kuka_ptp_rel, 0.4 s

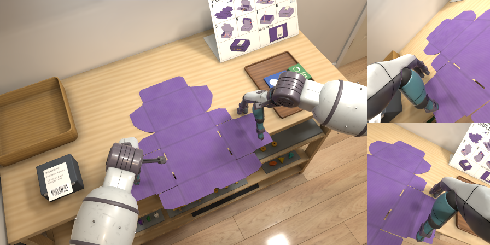R joints 66 39 -59 92 46 -71 51, 758 -149 844, -21 16 -96, 97 -3 -22, 119, tips 21 -14 152, 30 130 154, 6 127 155. L joints 56 45 -45 95 37 -70 28, 764 299 853, -7 11 -99, -99 12 8, 91, tips 21 -2 153, 30 -113 154, 5 -114 155. Torso joints 514. Base. Camera 272 272 1808, 51 -17 -84, -39 -92 -5

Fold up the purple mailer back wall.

R: PTP_REL {A1 -0.51, A2 -0.90, A3 7.72, A4 -7.08, A5 15.10, A6 1.34, A7 0.13}
R: SET_middle({middle_x 0.5, middle_y 3.5, middle_z 0.0})
L: PTP_REL {A1 -4.08, A2 4.64, A3 -3.81, A4 11.76, A5 -11.26, A6 7.35, A7 -5.60}
L: GRIP(90.9)
L: SET_index({index_x -1.1, index_y -0.5, index_z 0.3})
L: SET_middle({middle_x 1.1, middle_y -0.1, middle_z -0.1})
